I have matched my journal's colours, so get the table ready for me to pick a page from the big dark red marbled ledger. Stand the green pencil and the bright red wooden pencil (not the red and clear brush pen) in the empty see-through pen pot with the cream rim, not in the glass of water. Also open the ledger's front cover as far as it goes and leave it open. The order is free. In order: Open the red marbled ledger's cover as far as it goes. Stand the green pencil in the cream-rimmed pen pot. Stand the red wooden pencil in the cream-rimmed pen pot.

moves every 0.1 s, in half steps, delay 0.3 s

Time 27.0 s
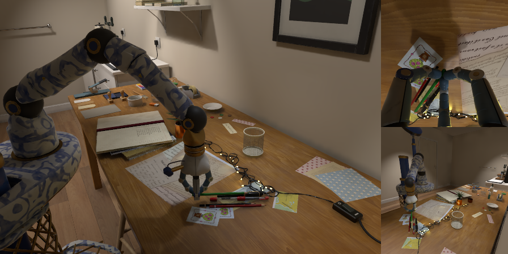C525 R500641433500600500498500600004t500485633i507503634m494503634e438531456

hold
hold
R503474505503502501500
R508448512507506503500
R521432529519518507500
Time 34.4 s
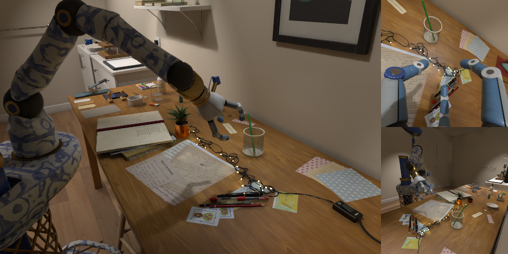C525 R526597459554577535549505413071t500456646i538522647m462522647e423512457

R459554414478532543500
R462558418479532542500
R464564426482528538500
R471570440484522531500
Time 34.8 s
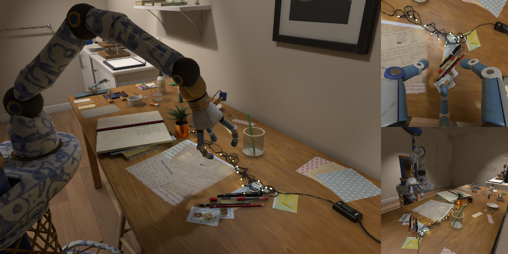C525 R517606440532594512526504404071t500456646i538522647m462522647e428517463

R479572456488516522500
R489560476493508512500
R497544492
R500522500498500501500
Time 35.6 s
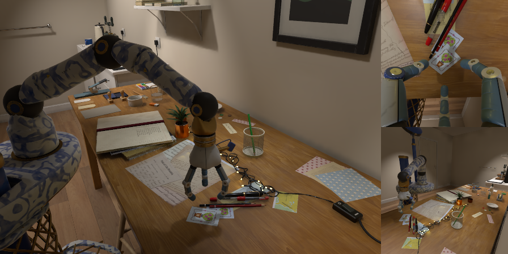C525 R507629421500600493503493400071t500456646i538522647m462522647e442537462

R497514492500502500500
R495532484
R492550477500504500500
R489562471
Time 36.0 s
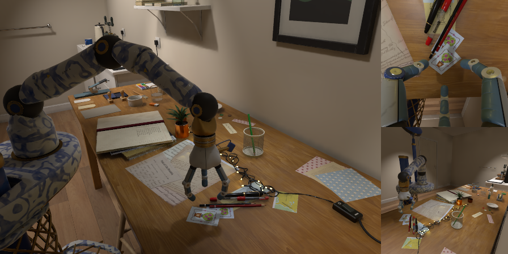C525 R507631420500600493502493400071t500456646i538522647m462522647e442537462

R493556478
R496542490499502498500
R499528498
R500518500
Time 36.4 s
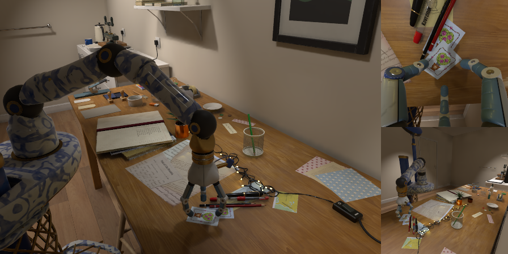C525 R505641415499600493500493400071t500456646i538522647m462522647e444542459

R500508500
hold
hold
R499498503t500499501
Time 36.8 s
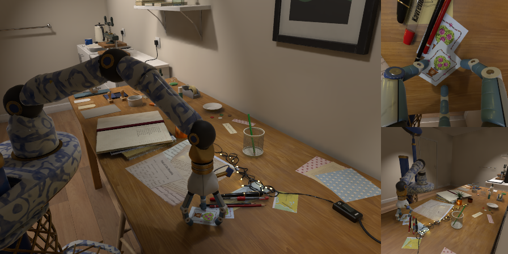C525 R505647415500600493499493400071t500457646i538522647m462522647e445546458

R499492506
R500492514
R501496523
R501498528
R503500527
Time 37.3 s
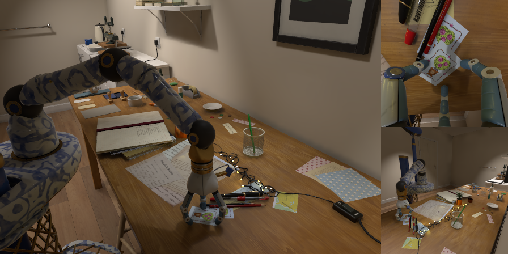C525 R505646415500600493499493400072t500456647i538522647m462522647e445545458

R504500517
R502500506
hold
hold
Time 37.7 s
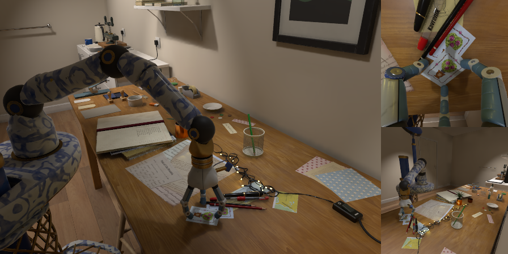C525 R505646421500600493499493400072t500456647i538522647m462522647e445543462

R509500499
R517500496
R523500495500502500500
R526500493500504500500
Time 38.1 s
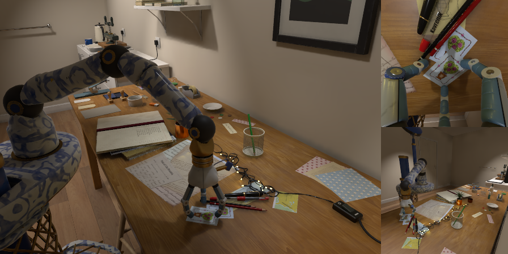C525 R506646422500600493499493400072t500456647i538522647m462522647e445544462

R523500492500506500500
R520500490500506500500
R514500489
R510500489502504499500
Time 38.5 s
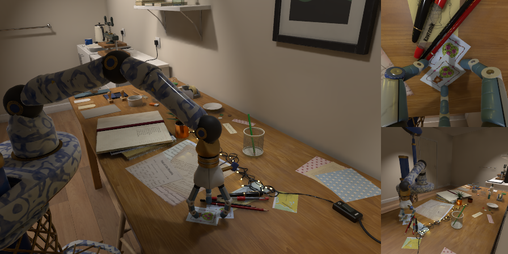C525 R511646420499600493497493400072t500456647i538522647m462522647e447550460

R507498493
hold
hold
hold
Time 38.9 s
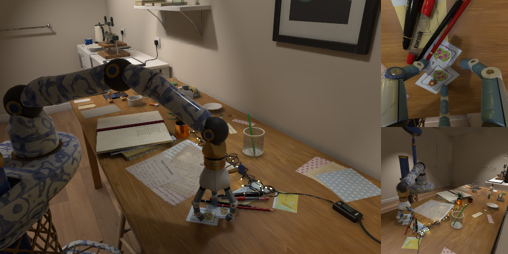C525 R513646418499600493494493400072t500456647i538522647m462522647e447553457

R497500502
R494500506
R498500511
R503498512
R512500507
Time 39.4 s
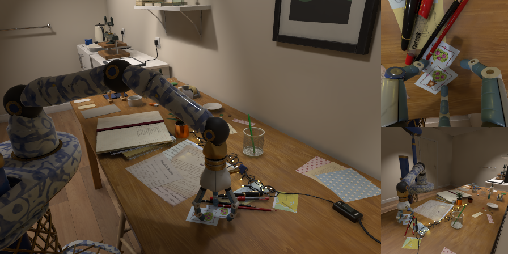C525 R514646418500600493494493400072t500456647i538522647m462522647e447553457

R521500499
R525500494
R521500492
R513500487
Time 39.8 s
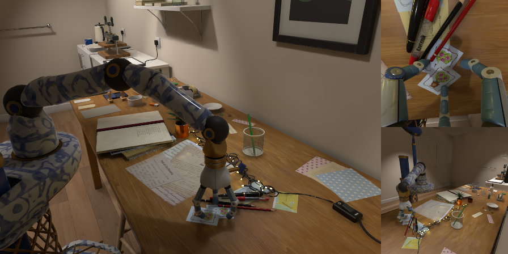C525 R514646420500600493494493400072t500456647i538522647m462522647e447553458

R508500483
R503500486
R502500489
R501500494
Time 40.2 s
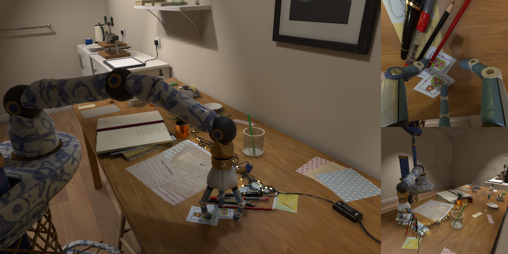C525 R519646418499600493494493400072t500456647i538522647m462522647e448560454

hold
hold
R499502503506500498500t500503496i498499496m502499496
R500506504513498499500t500507492i493496490m507496490
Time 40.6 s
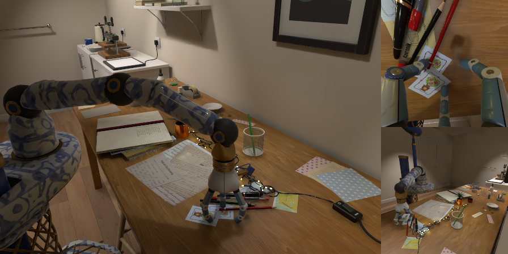C525 R519646416499600494494493400072t500456647i538522647m462522647e448562451

R502504506512498500500t500511488i490494486m510494486
R503504508504498500500t500511489i491494489m510495489
R501504509500498500500t500509493i491495494m509495494
R501506509500496500500i491495498m509495498
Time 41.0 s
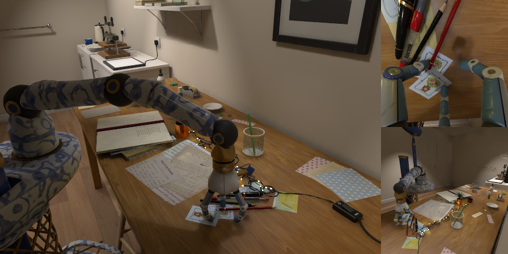C525 R519647416500600499494499400060t500461641i533519641m467519641e448563449

R503508508t500503499i495498500m504497500
R503508508500498500500t500503499i496498500m504498500
R501508509500498500500t500506500i496498500m503498500
R501508509500498500500t500506500i497498500
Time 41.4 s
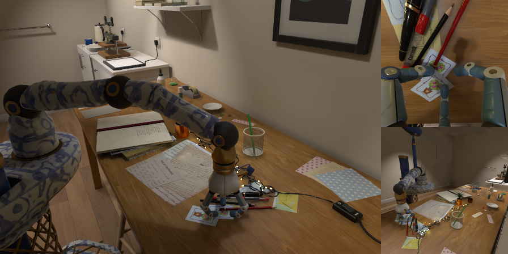C525 R520648418500600500497500400036t500472633i522512632m479513632e448564449

R501506509500498500500
R500506507500498500500t500499500
R500504507500498500500t500500499i496498498m504498498
R501504509500498500500t500502499i493496496m506496496
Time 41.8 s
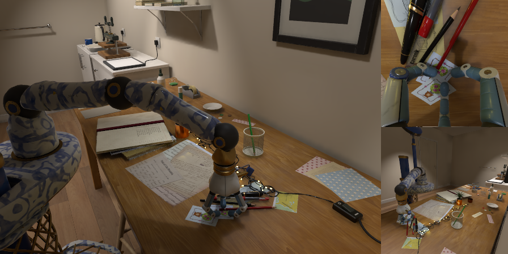C525 R520649420500600500498500400027t500477632i518511632m482511632e448564450

R503502508t500503499i493496496m507496496
R502500506t500504500m505497498
Rt500499502i505503503m496503503
R499500503
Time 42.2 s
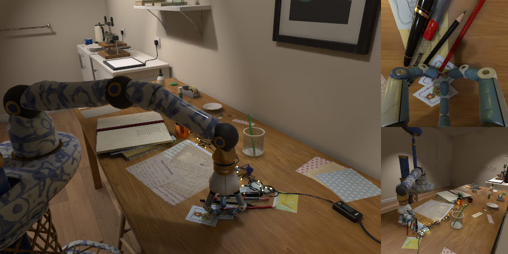C525 R520650422500600500499500400021t500479631i515509631m485509631e448564451

R498504501t500498502
R500508500
R500506500
hold
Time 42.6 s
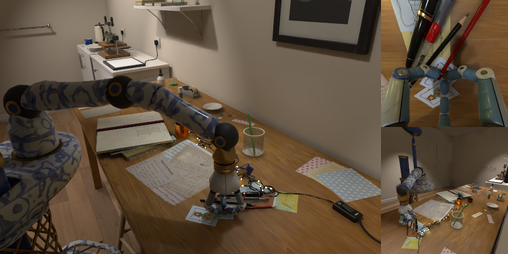C525 R520650423500600500500500400019t500481632i515509631m486509631e448564452

hold
Rt500505501i496498501m503498501
hold
Rt500505501i496497500m504497500
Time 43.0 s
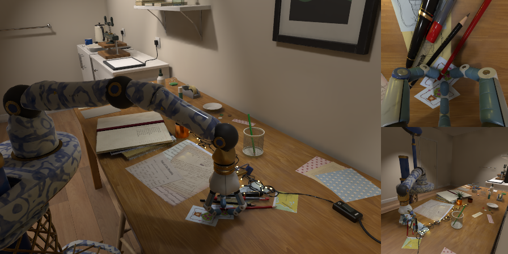C525 R520650423500600501500501400023t500481632i517510632m483510632e448564452

Rt500505500i495497500m505497500
Rt500504500i495497500
Rt500504500i495497500m504497500
Rt500499500i495497499m505497499
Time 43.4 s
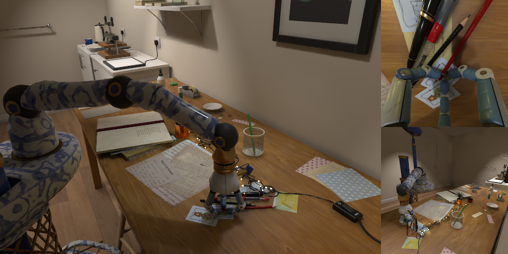C525 R521650423500600501500501400016t500484633i514508633m486508633e448564452

Ri499499499m505497499
Rm505496499
Rm504496499
Rt500501500i498498499m501498499
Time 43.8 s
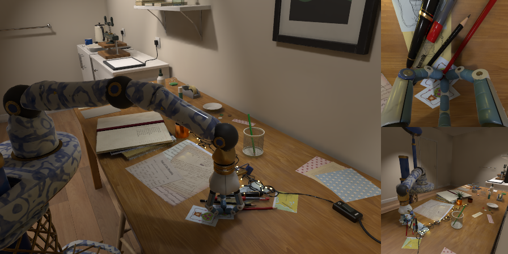C525 R520650423500600501500501400008t500487633i509506634m490506633e448564452

Rt500503498i495497497m503497496
Rt500504498
Ri495496496m504496496
Rt500504498i495496496m505496496
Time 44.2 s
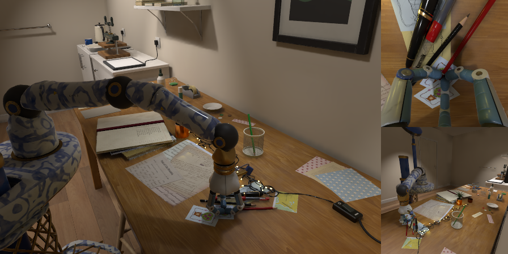C525 R520650423500600501500501400006t500486632i509505633m494505633e448564452

Rt500505498i494495495m506495495
hold
R500500500
R500492500
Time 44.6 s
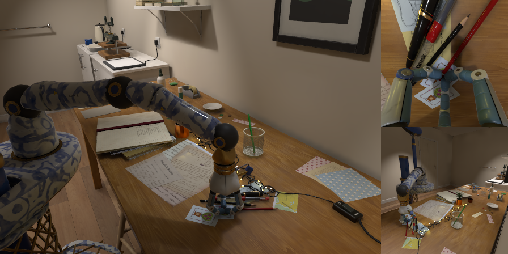C525 R520650423500600501500501400005t500486632i507505632m493505633e448564452

R500482500
R500476500
R500472500
R500468500
